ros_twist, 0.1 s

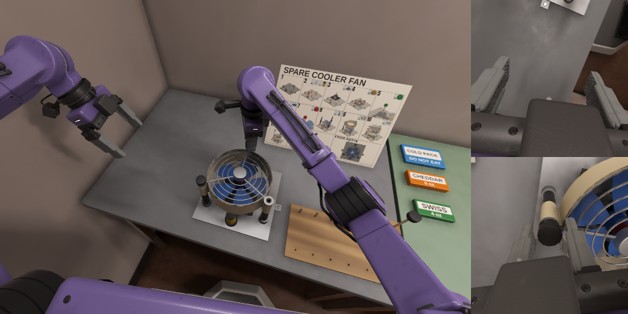R 554 22 169, 0 0 -100, -98 -21 0, 38. L 440 329 274, 1 -38 -93, -100 -2 0, 94. Base. Head 8 54. Camera 123 9 679, 58 8 -81, 13 -99 0

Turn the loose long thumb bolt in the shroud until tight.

right_twist: {linear: {x: 0.000, y: 0.000, z: 0.000}, angular: {x: -0.04, y: 0.00, z: -2.15}}
right_gripper: {position: 0.024}
left_twist: {linear: {x: 0.000, y: 0.000, z: 0.000}, angular: {x: 0.00, y: 0.00, z: 0.00}}
left_gripper: {position: 0.094}
cmd_vel: {linear: {x: 0.000, y: 0.000}, angular: {z: 0.00}}
head: {pan: 0.00, tilt: 0.00}
